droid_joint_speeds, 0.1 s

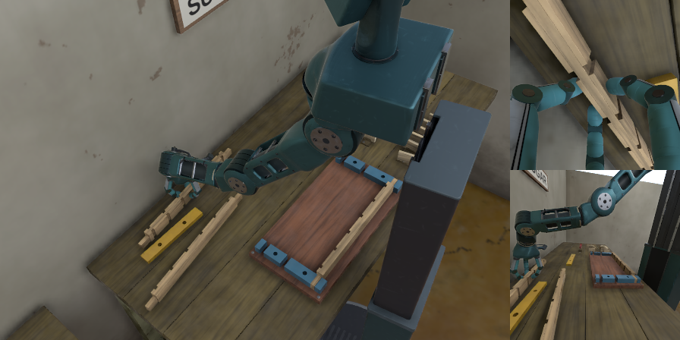R joints 0 34 43 -43 -61 -97, 596 -64 32, 8 -1 -100, -41 91 -4, 29, tips 0 -23 151, 20 11 151, -20 11 151. Torso joints 842. Base. Camera -146 613 1260, 36 -53 -77, -87 -49 -7

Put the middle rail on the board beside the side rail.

[0.00, 0.00, 0.03, 0.01, -0.02, -0.02, 0.95, 0.000, -0.031, 0.010, 0.028, 0.013, 0.022, -0.028, 0.017, 0.020, 0.000, 0.000, 0.000, 0.00]
